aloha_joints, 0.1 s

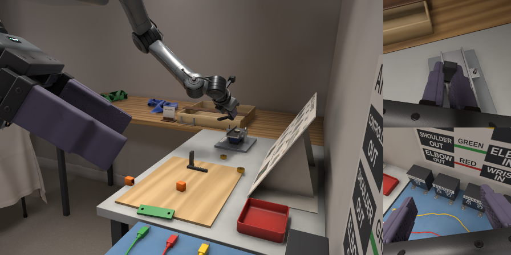R joints -21 117 -55 127 45 -5 -106, 374 -435 1178, 79 27 -55, 37 -92 9, 94. L joints -5 49 -35 89 41 -72 -121, 392 576 967, 25 75 -61, 85 -47 -23, 15. Torso joints 734. Base. Camera 506 -677 1263, -22 94 -28, 97 23 3
[-0.091, 0.861, -0.603, 1.557, 0.710, -1.251, -2.110, 0.16, -0.359, 2.038, -0.952, 2.220, 0.792, -0.096, -1.853, 1.00, 0.734, 0.000, 0.000, 0.000]

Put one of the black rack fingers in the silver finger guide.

[0.045, 0.774, -0.556, 1.353, 0.637, -1.298, -2.098, 0.00, -0.359, 2.038, -0.952, 2.220, 0.792, -0.094, -1.852, 1.00, 0.734, 0.000, 0.000, 0.000]
